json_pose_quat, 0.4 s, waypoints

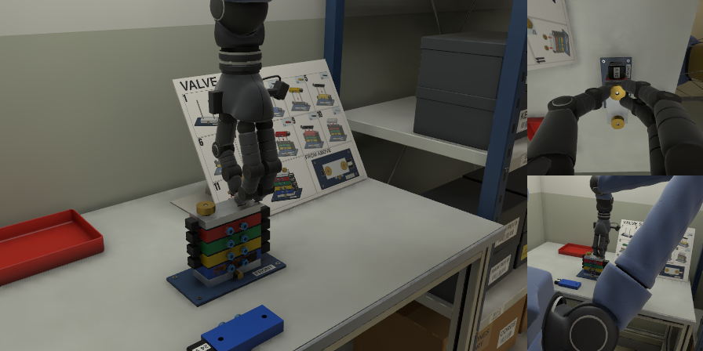R 634 -178 139, 0 1 -100, -97 25 0, 15, tips 0 -19 176, 15 19 178, -15 19 177. Base. Camera 152 331 427, 61 -71 -36, -76 -65 0
{"arm": {"position": [0.634, -0.178, 0.139], "rotation": [0.000, -0.611, 0.791, 0.003], "gripper": 0.015, "thumb": [0.000, -0.019, 0.176], "index": [0.015, 0.019, 0.178], "middle": [-0.015, 0.019, 0.177]}, "base": [0.000, 0.000, 0.000]}

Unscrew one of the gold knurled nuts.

{"arm": {"position": [0.634, -0.176, 0.140], "rotation": [0.003, -0.873, 0.487, 0.001], "gripper": 0.001, "thumb": [0.000, -0.003, 0.169], "index": [0.015, 0.005, 0.173], "middle": [-0.015, 0.009, 0.174]}}
